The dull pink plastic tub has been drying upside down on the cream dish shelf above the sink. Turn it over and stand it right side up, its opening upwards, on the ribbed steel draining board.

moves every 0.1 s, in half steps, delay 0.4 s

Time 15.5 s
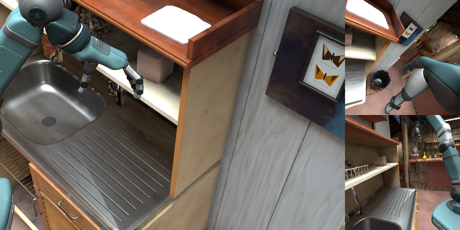C544 R476654419500600501600500506096t515488623i521606624m504606625e403680411

hold
Re488494499
Re468482498
R500500500e454472498
Re446464497
Re444460497
Re442456497
Re444454497
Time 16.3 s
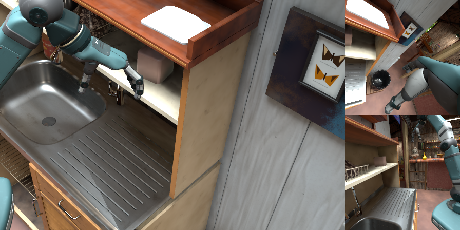C544 R476654419500600501600500506096t515488623i521606624m504606625e398677410

Re448454497
Re452454497
Re456454498
Re458454498
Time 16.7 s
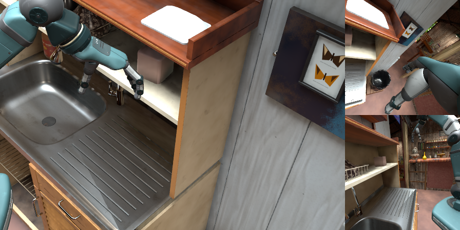C544 R476654419500600501600500506096t515488623i521606624m504606625e389670410

Re464456498
Re468458498
Re472462498
Re476466499
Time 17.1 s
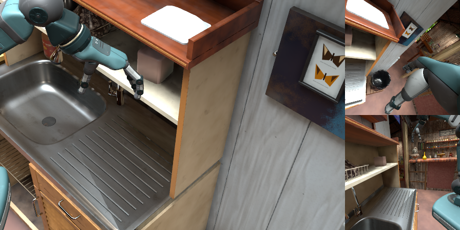C544 R476654419500600501600500506096t515488623i521606624m504606625e377657409

Re480470499
Re484474499
Re488480499
R498498500
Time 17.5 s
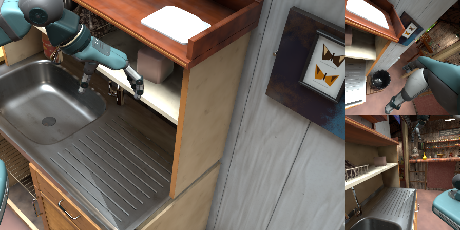C544 R476654419500600501600500506096t515488623i521606624m504606625e373651408

hold
hold
hold
hold
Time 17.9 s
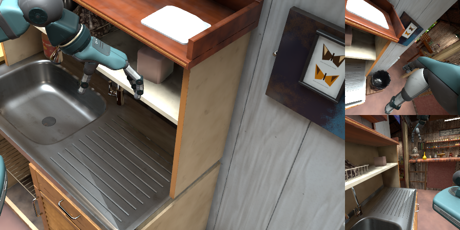C544 R475654419500600501600500506096t515488623i521606624m504606625e369645408

Rt500499500i500502500
Rt500493497i500508496m500504498
Rt500485492i500515491m500513492
Rt501480487i500521485m500520487
Rt500483486i500518487m500519486
Rt503489490i500512489m500512490
Rt500495495i500505494
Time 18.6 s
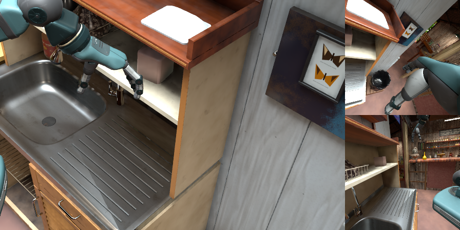C544 R475654419500600501600500506096t515486622i521607624m504607625e369645408

Ri500502497
hold
R510506507502502498500t499500500
R527516517508506492500
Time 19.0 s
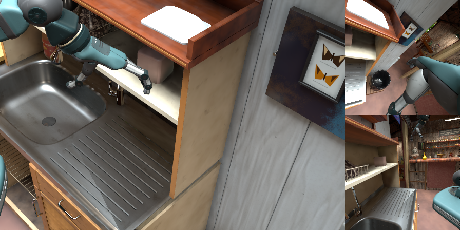C544 R475654419500600501600500506096t516465608i521628610m504628610e369645408

R544530530515510487500
R556542543521514483500
R559550553527518479500
R557556561533518478500
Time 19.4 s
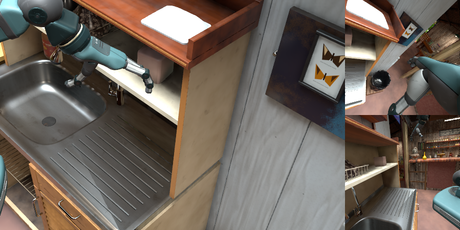C544 R476655420501600502600499505096t516463606i521630607m504630608e369645408

R548560567539520476500
R538564572545520474500
R522568577554518473500
R504570578560516473500
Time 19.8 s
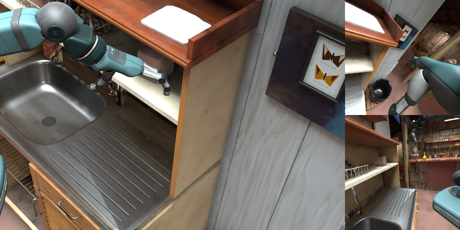C544 R489665431515597518599487492096t515464607i521630607m504630608e369645408

R484568579565512476500
R466564580569506478500
R454558582569500480500
R449552583571494484500
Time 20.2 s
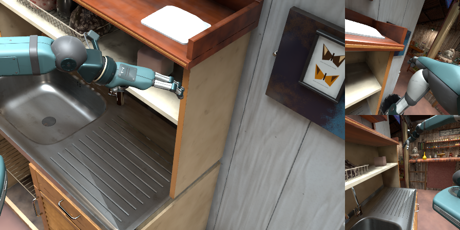C544 R497676445533585542594477475096t515464607i521630607m504630608e366645407

R450544581569488490500
R452536581564484493500
R458526572554484495500
R467518554540486496500
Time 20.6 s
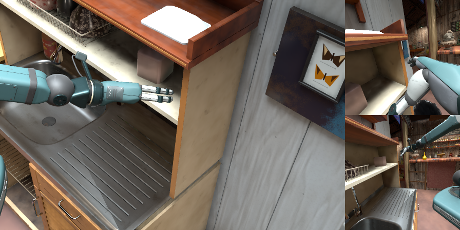C544 R492689463547549574588479458096t515464607i521630607m504630608e363645405

R478510535526490497500
R489504517512494499500
hold
R498498504
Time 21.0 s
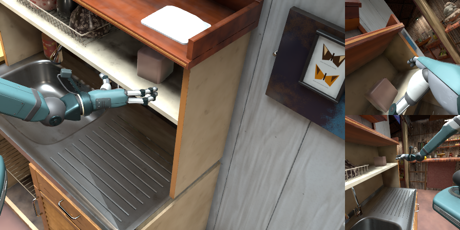C544 R482695479541507591591493459096t515464607i521630607m504630608e371645408

hold
hold
R515504519502498498500
R530508540504496496500
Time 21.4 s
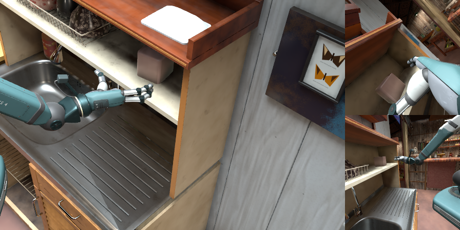C544 R479696483537496593593497463096t515464607i521630607m504630608e376645411

R543512560502494496500
R546510571502492498500
R542508570502492498500
R541506564500494500500
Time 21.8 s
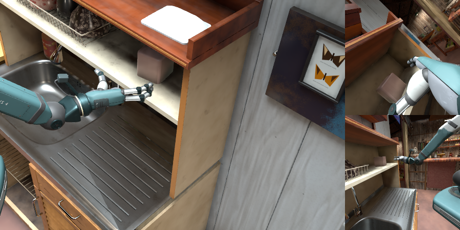C544 R479696485536495593593496464096t515464607i521630607m504630608e377645412

R533502552500496500500
R526498541500496500500
R518498529
R515500521
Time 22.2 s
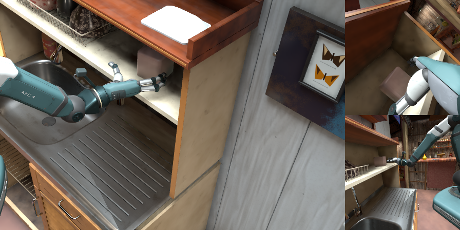C544 R488698499531493595595495469096t515464607i521630607m504630608e391648421

hold
R502500502500500500500
hold
hold
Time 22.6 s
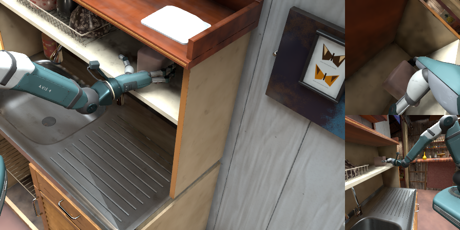C544 R494698509528493596596495471096t515464607i521630607m504630608e397651427

Rt500504504i500495505m500495505
Rm500495504
Rt500504504i500495504m500495504
Rt500504503i500494505m500495504
Ri500494505m500495504
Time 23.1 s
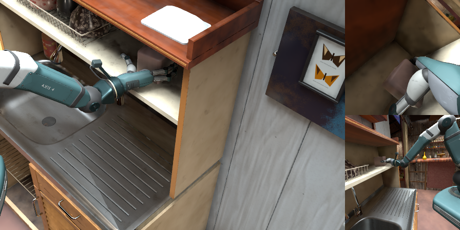C544 R495698511528493596596495472096t515464607i521630607m504630608e398651428

Rt500504502i500494504m500495504
Rt500503502i500493505m500495504
Rt500503502i500494504m500495504
Ri500494504m500495504
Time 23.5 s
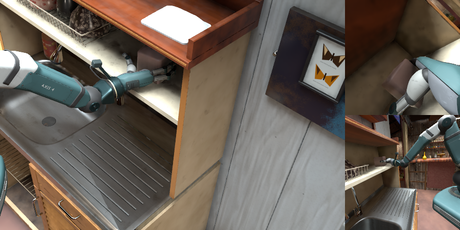C544 R495698510528493596596495472096t515469612i521623614m504623614e398651428

Rt500502501i500493504m500494503
Rt500503502i500493503m500494503
Rt500504503i500493503m500494503
Rt500504503i500495503m500495503
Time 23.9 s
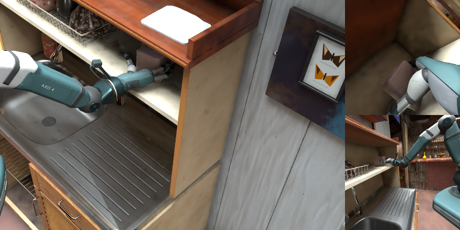C544 R495698510528493596596495472096t515473614i521615619m504617619e398651428

Rt500505503m500495503
Rt500505502i500497501m500495501
Rt500506503i500497501m500495501
Rt500505503m500495500
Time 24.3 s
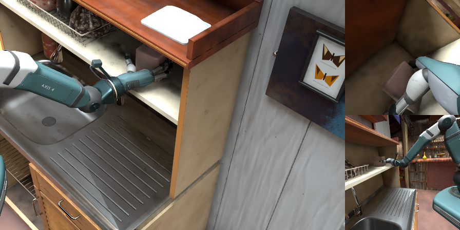C544 R495698510528493596596495472096t515477617i521607623m504610623e398651428

Rt500504503i500492501m500495500
Rt500505502i500493500m500495500
Rt500501500i500499500m500495500
Rm500495500
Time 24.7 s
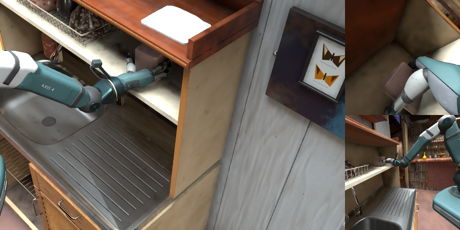C544 R495698510528493596596495472096t515484621i521603625m504603625e398651428

Rt500506502i500496501m500499500
Rt500522506i500485502m500495501
Rt501538506i500475501m500489500
Rt502548503i499468500m500483500
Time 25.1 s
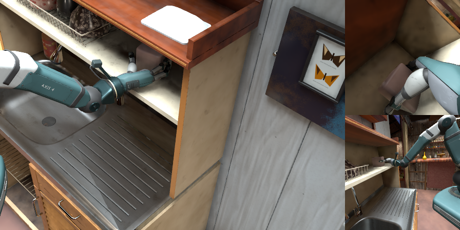C544 R495698510528493596596495472096t515484621i521600625m504599625e398651428

Ri499467499m500482499
Rt501539501i499465499m500481499
hold
Rt500537500
hold
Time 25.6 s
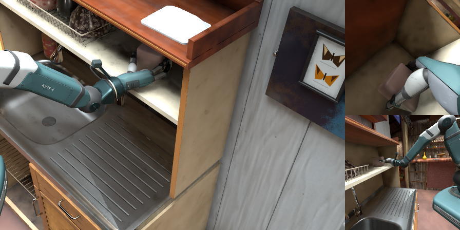C544 R495698510528493596596495472087t516496625i521599625m504599625e398651428

hold
hold
hold
hold
hold
Rt499535501m501481499
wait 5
R500496500
R500492500
R500486500
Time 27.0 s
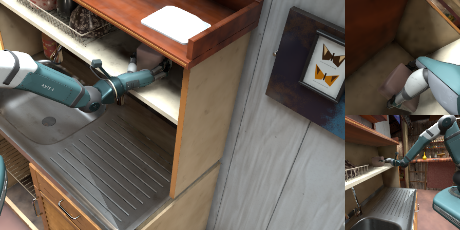C544 R495698510528493596596495472086t515496625i521598625m505598626e398651428

R500484500
R500486500t502536501i499465499m500481499
R500488500
R500492500
hold
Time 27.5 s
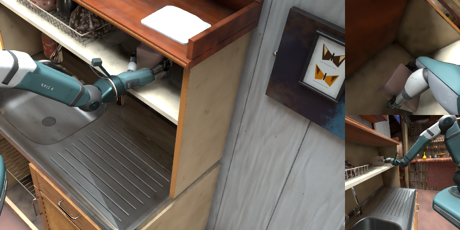C544 R495696511528493596596495472086t513496625i521598625m505598626e397651427

hold
R489498477500502500500
R478498455500504500500t503535501
R468498430500508500500
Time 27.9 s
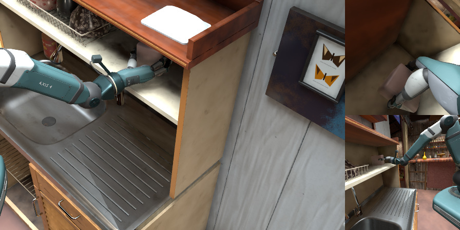C544 R495694511528493596596495472086t513497625i521597625m504598626e396650426

R463498416500510500500
R457498408500510500500
R457496404498512498500
R461496400498514498500
